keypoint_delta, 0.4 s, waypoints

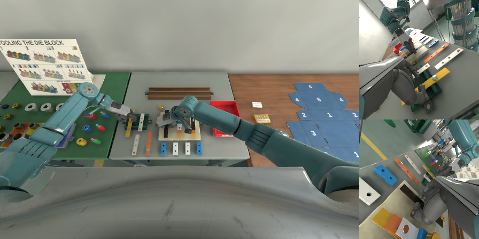R -71 582 264, 0 100 9, -100 0 -1, 6, tips 18 32 106, 18 62 108, 6 44 69. L -269 571 293, 7 99 -14, -100 7 0, 13, tips 17 -27 107, 18 -67 108, 6 -43 74. Base. Head 0 62. Camera 610, 0 88 47, 100 0 0

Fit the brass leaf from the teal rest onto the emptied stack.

R500487501496500499505500499t500502499i500496499m500500496 L500516500504501500495501500t500500500i500499500m500500500 B500500500
